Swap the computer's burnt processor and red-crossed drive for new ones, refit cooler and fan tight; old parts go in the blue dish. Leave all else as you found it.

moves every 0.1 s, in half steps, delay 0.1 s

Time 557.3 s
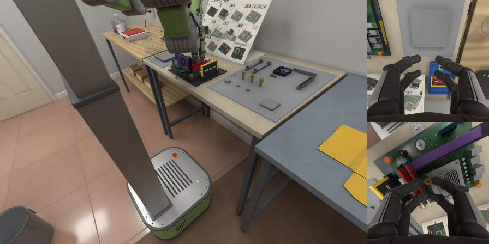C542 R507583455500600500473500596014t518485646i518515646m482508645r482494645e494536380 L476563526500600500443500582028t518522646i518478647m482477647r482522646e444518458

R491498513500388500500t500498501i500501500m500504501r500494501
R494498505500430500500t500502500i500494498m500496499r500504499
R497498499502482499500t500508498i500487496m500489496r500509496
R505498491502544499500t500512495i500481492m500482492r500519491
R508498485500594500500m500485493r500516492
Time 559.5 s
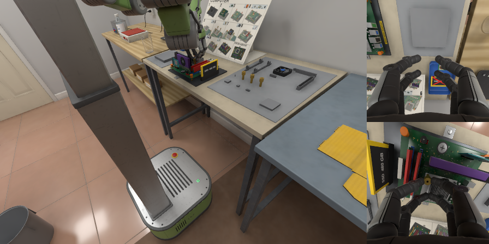C542 R506583457500600500425500566010t518487645i518513645m482506644r482496645e494535382 L476563526500600500443500582028t518522646i518478647m482477647r482522646e444518458

R509498481500616500500
R506498480500614500500t501507497i500488495m500490495r500510495
R502498486500572500500t500502499i500496498m500496498r500504498
R500498496500518500500t500499500i500501500m500501500r500499500
R498498505500454500500t500498500m500501500r500499500
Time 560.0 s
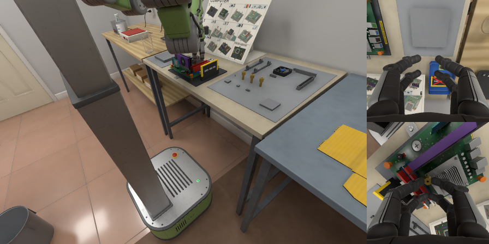C542 R507583454500600500496500600011t518487645i518514646m482507645r482495645e494537380 L476563526500600500443500582028t518522646i518478647m482477647r482522646e444518458

R494498511500406500500t500499500
R491500513500384500500
R490500511500388500500t500499501i500500501m500502501r500498501
R494498507503428501500t500504499i500493498m500495498r500505498
R497498499503482501500t500509497i500486495m500488495r500510495
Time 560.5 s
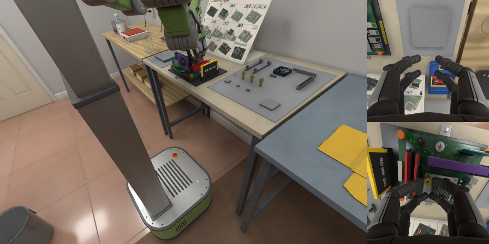C542 R506583457500600500424500565015t518485646i518515646m482509645r482493645e494535382 L476563526500600500443500582028t518522646i518478647m482477647r482522646e444518458

R505498491500546500500t500512495i500482492m500483492r500517491
R508498485500594500500r500516492
R509498482500616500500i500483492
R506498480500612500500t500508497i500487495m500489495r500512495
R502498486500572500500t500503499i500496498m500496498r500504498
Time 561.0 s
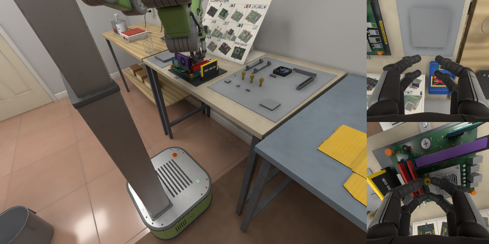C542 R507583455500600500476500597010t518487645i518513646m482506644r482495644e494536381 L476563526500600500443500582028t518522646i518478647m482477647r482522646e444518458

R499498494500518500500t500499500i500501500m500501500r500499500
R498498505500454500500t500498500i500501500m500501500r500499500
R495498513500406500500t500500499i500499500m500499500
R492498515500384500500t500500499i500499500m500500499
R490500511500386500500t501499501m500503501r500498501
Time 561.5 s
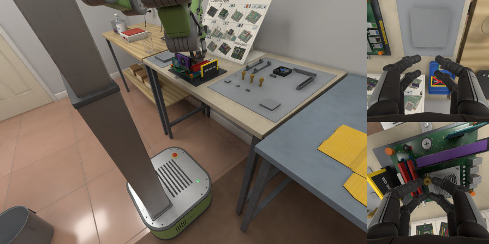C542 R507583456500600500453500588014t518485645i518515646m482508645r482493645e495536381 L476563526500600500443500582028t518522646i518478647m482477647r482522646e444518458

R494498505500428500500t501504499i500493497m500496498r500505498
R497498499500482500500t500509497i500485494m500488495r500513494
R505498491502546499500t500512495i500482492m500484493r500516492
R508498485502594499500
R509498481500618500500m500485493r500515492
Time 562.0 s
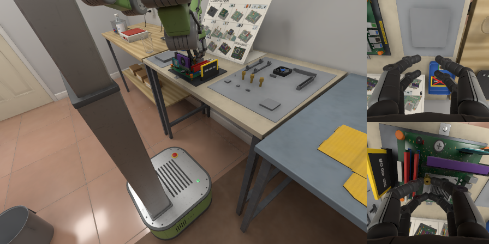C542 R506583457500600500437500578010t518487645i518512645m482506644r482495644e494535382 L476563526500600500443500582028t518522646i518478647m482477647r482522646e444518458

R506498480501612502500t500508497i500487495m500489495r500511495
R502498486500570500500t500503499i500495498m500496498r500504498
R499498494500518500500t500499500i500501500m500501500r500499500
R497500504500454500500t500498500m500501500r500499500
R494500511500406500500t500500499i500499500m500499500r500501500
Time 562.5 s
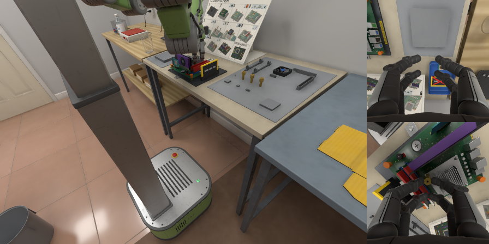C542 R507583454500600501490500600013t518486645i518514646m482508645r482494645e494537379 L476563526500600500443500582028t518522646i518478647m482477647r482522646e444518458

R492498515500384500500t500499500i500499500m500500499r500500499
R491498513500388500500t500498501i500500501m500503501r500498501
R494498505500430500500t500503500i500493498m500496499r500505499
R497498499500482500500t500509497i500486494m500489496r500510495
R505498491502544499500t500512495i500481491m500484492r500517491
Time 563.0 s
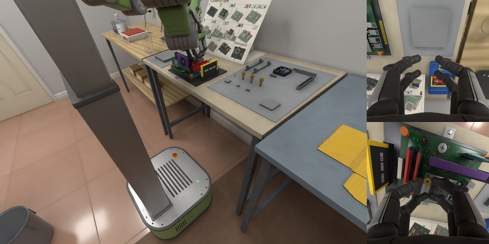C542 R506583458500600500421500562012t518485646i518513646m482508645r482494645e494535382 L476563526500600500443500582028t518522646i518478647m482477647r482522646e444518458

R508498485502594499500i500483492m500485493r500515492
R509498481500618500500t500511496i500482492m500485493r500516493
R507498481501614502500t500508497i500486494m500489495r500512495
R503498488500570500500t500503499i500495498m500496498r500504498
R499498494500518500500t500499500i500501500m500501500r500499500
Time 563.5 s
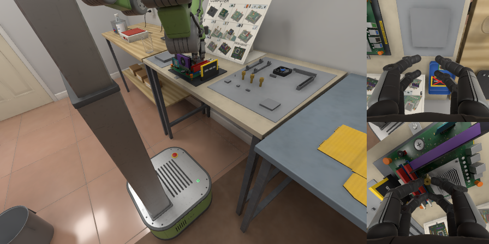C542 R507583454500600501492499600010t518487645i518512646m482507644r482495645e494537380 L476563526500600500443500582028t518522646i518478647m482477647r482522646e444518458

R497498504500454500500t500498500i500501500
R496498511500406500500t500501500i500499500m500499500
R492498515500384500500t500500499i500499499m500499499r500500499
R490500511500388500500t501498501i500499500m500503502r500498501
R494498505500428500500t501504499i500493497m500496499r500505498
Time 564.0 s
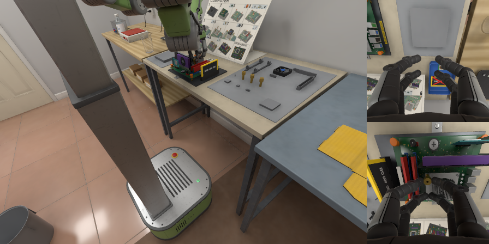C542 R506583457500600500435500576014t518485645i518514646m482508645r482493645e494535381 L476563526500600500443500582028t518522646i518478647m482477647r482522646e444518458

Rt500509497i500486494m500488495r500513494
R499498498t500512495i500481492m500483492r500517492
hold
hold
R505498491500550500500t500511496
R508498485500598500500t500510496
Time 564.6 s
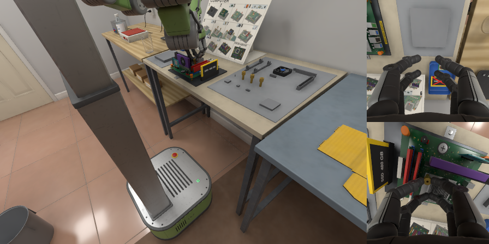C542 R506583458500600500421500561010t519487645i518512645m482507645r482496644e494535382 L476563526500600500443500582028t518522646i518478647m482477647r482522646e444518458

R509498481500620500500i500484493r500514493
R506498480500612500500t500508497i500488495m500489495r500510495
R502498486500570500500t500503499i500496498m500496498r500504498
R499498494500518500500t500499500i500500499m500501500r500499500
R498498505500454500500t500498500i500501500m500501500r500499500
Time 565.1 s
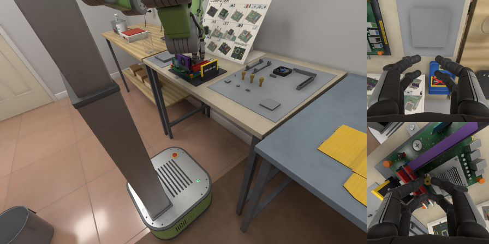C542 R507583454500600500495500600011t518487646i518513646m482507645r482496645e494537380 L476563526500600500443500582028t518522646i518478647m482477647r482522646e444518458

R495500513500406500500t500499500i500499500m500499500r500501500
R491498513500384500500i500499500m500500499r500500499
R490498511500388500500t500499500i500500501m500501500r500498501
R494498505502428499500t500505499i500493498m500494498r500505498
R497500499502482499500t500510497i500486494m500488495r500509495
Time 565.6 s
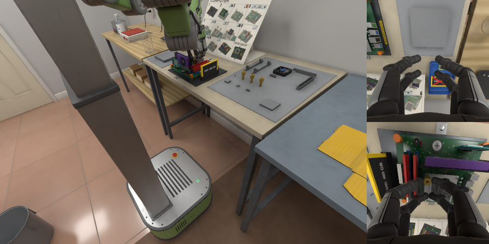C542 R506583457500600500428500570014t518484646i518515646m482509645r482494645e494535382 L476563526500600500443500582028t518522646i518478647m482477647r482522646e444518458

R505498491500546500500t500512495i500482491m500483492r500516492
R509498487500594500500i500483492
R509498482500616500500m500485493
R504498480500612500500t500508497i500487495m500489495r500512495
R502498486500572500500t500503499i500496498m500496498r500504498
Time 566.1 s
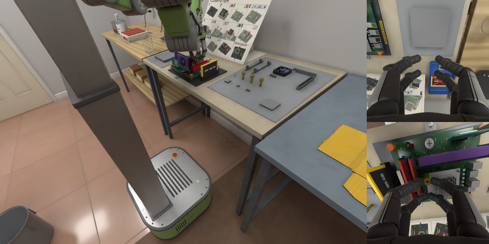C542 R507583456500600500465500594010t518487645i518512645m482506644r482495644e494536381 L476563526500600500443500582028t518522646i518478647m482477647r482522646e444518458

R499498494500518500500t500499500i500501500m500501500r500499500
R498498505500454500500t500499500i500501500m500501500r500499500
R495498513500406500500i500499500m500499500
R491498513500384500500i500499500m500500499
R490498511500388500500t500499500i500500501m500502501r500498501
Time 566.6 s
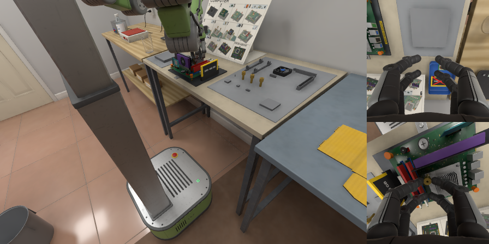C542 R507583456500600500463500593014t518485646i518515646m482508645r482494645e494536381 L476563526500600500443500582028t518522646i518478647m482477647r482522646e444518458

R494500505500430500500t500505498i500493497m500495498r500505498
R497500499501482502500t500510497i500485494m500488495r500510495
R505498491503546501500t500512496i500482492m500484493r500516492
R508498485502594499500m500485493
R509498481500616500500t500512495m500485493r500516492
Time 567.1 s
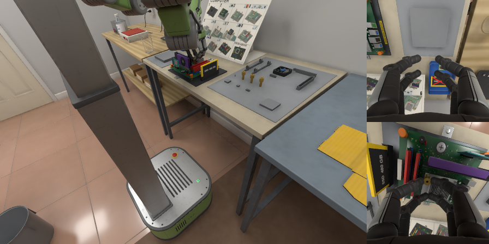C542 R506583457500600500430500572010t518487646i518512645m482506644r482495644e494535382 L476563526500600500443500582028t518522646i518478647m482477647r482522646e444518458

R507498481500612500500t500508497i500487495m500489495r500512495
R503498488500572500500t500503499i500495498m500496498r500504498
R500498496500518500500t500499500i500500499m500501500r500499500
R498500505500454500500t500499500i500501500m500501500r500499500
R494500511500406500500t500501500i500499500m500499500r500501500
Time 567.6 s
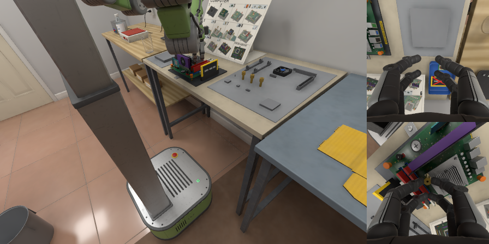C542 R507583454500600500494500600012t518486646i518514646m482507645r482494645e494537380 L476563526500600500443500582028t518522646i518478647m482477647r482522646e444518458

R491498513500384500500t500500499i500499500m500500499r500500499
R490498511500388500500t501500500i500500501m500502501r500498501
R494498505500428500500t500505498i500493497m500495498r500505498
R497498499500482500500t500510497i500485494m500488495r500513495
R505498491500546500500t500510496i500484493m500486494r500514494
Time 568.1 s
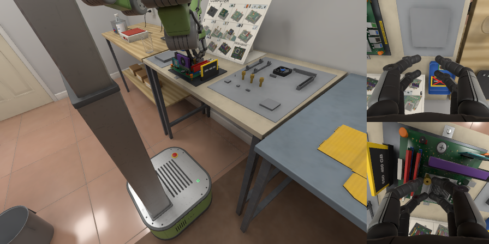C542 R506583457500600500422500562013t519486646i518514646m482508645r482493645e494535382 L476563526500600500443500582028t518522646i518478647m482477647r482522646e444518458

R509498487502594499500t500505498i500491496m500494497r500506497
R509498482500616500500i500494497m500495498r500504498
R507498481500612500500t500504499i500495498m500496498
R503498488500570500500t500501499i500498499m500498499r500502499
R500498496500518500500t500499500i500499500m500501500r500501500
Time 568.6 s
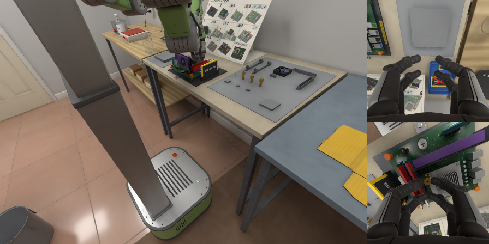C542 R507583455500600500485500599011t518486646i518513646m482507645r482495645e494537380 L476563526500600500443500582028t518522646i518478647m482477647r482522646e444518458

R498498505500456500500t500499500i500501500r500499500
R494500511500406500500i500500499
R491500513500384500500t500499500i500501500m500500499
R490498511500388500500m500502501r500498501
R494498505500428500500t500505499i500493498m500495499r500506498
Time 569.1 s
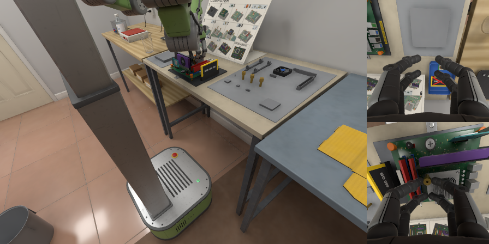C542 R506583457500600500443500582015t518484646i518515646m482508645r482493645e494535382 L476563526500600500443500582028t518522646i518478647m482477647r482522646e444518458

Rt500510496i500485494m500488495r500510494
Rt500512495i500482492m500484492r500516492
hold
Rt500511496i500483493m500485493r500515493
hold
R500498496503508501500
R505498491503550501500
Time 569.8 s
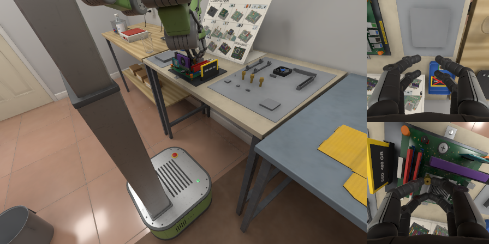C542 R506583458500600500421500561010t518487645i518513645m482506644r482496644e494535382 L476563526500600500443500582028t518522646i518478647m482477647r482522646e444518458

R508498485500594500500i500484493m500486493r500514493
R507500481498616501500t500509496i500485494m500487494r500513494
R505500482500612500500t500507497i500489496m500491496r500509496
R502498486500570500500t500502499i500496499m500497499r500503499
R499498494500518500500t501500500i500501500m500501500r500499500
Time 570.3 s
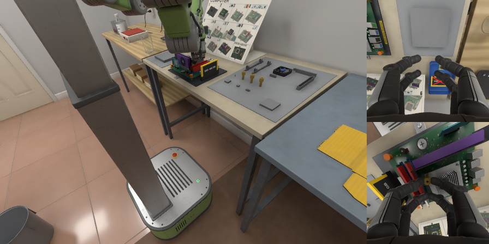C542 R507583455500600500485500599010t518487646i518512645m482507645r482495644e494537380 L476563526500600500443500582028t518522646i518478647m482477647r482522646e444518458

R498500505500454500500t500499500i500501500
R495500513500406500500t500500499i500499500
R491498513500384500500t500499500i500500499
R490498511502388499500i500499500m500502501r500498501
R494498505502428499500t500505498i500492497m500495498r500505498
